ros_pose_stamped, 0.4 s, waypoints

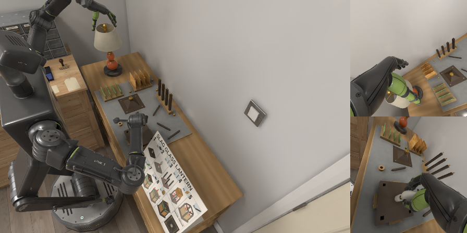R 429 -78 115, 0 -2 -100, 50 87 -2, 24, tips 13 27 124, 24 64 125, 6 66 125, -10 40 58, -21 38 54. L 447 356 499, 0 0 -100, -100 0 0, 96, tips 15 12 123, 21 -106 124, 4 -106 125, -13 -107 122, -28 -104 102. Base. Camera 192 -756 1130, 36 51 -78, 86 -50 8
right_pose: {position: {x: 0.4293, y: -0.0781, z: 0.1154}, orientation: {x: 0.259, y: 0.966, z: -0.011, w: 0.001}}
right_gripper: {position: 0.0236}
right_thumb: {thumb_x: 0.0135, thumb_y: 0.0268, thumb_z: 0.1241}
right_index: {index_x: 0.0235, index_y: 0.0644, index_z: 0.1250}
right_middle: {middle_x: 0.0059, middle_y: 0.0664, middle_z: 0.1253}
right_ring: {ring_x: -0.0095, ring_y: 0.0405, ring_z: 0.0581}
right_little: {little_x: -0.0205, little_y: 0.0380, little_z: 0.0544}
left_pose: {position: {x: 0.4465, y: 0.3564, z: 0.4985}, orientation: {x: 0.707, y: -0.707, z: 0.000, w: 0.002}}
left_gripper: {position: 0.0960}
left_thumb: {thumb_x: 0.0150, thumb_y: 0.0120, thumb_z: 0.1231}
left_index: {index_x: 0.0211, index_y: -0.1057, index_z: 0.1242}
left_middle: {middle_x: 0.0040, middle_y: -0.1062, middle_z: 0.1253}
left_ring: {ring_x: -0.0125, ring_y: -0.1069, ring_z: 0.1215}
left_little: {little_x: -0.0281, little_y: -0.1044, little_z: 0.1022}
base: {forward: 0.0000, left: 0.0000, turn_left: 0.000}

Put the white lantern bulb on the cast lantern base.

right_pose: {position: {x: 0.4317, y: -0.0773, z: 0.1125}, orientation: {x: 0.259, y: 0.966, z: -0.014, w: -0.001}}
right_gripper: {position: 0.0088}
right_thumb: {thumb_x: 0.0153, thumb_y: 0.0386, thumb_z: 0.1211}
right_index: {index_x: 0.0226, index_y: 0.0587, index_z: 0.1235}
right_middle: {middle_x: 0.0059, middle_y: 0.0613, middle_z: 0.1243}
right_ring: {ring_x: -0.0097, ring_y: 0.0407, ring_z: 0.0576}
right_little: {little_x: -0.0199, little_y: 0.0379, little_z: 0.0547}
left_pose: {position: {x: 0.4464, y: 0.3558, z: 0.4988}, orientation: {x: 0.707, y: -0.707, z: 0.000, w: 0.002}}
base: {forward: -0.0001, left: -0.0001, turn_left: 0.000}
